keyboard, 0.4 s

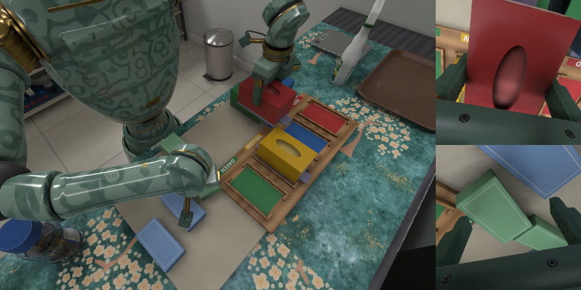R -72 523 228, -5 95 30, -99 -1 -15, 95. L 128 428 459, -1 100 0, 70 1 71, 82. Base. Camera 609, -2 83 55, 100 2 0

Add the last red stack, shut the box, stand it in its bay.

L> d94 f5 w29 x10
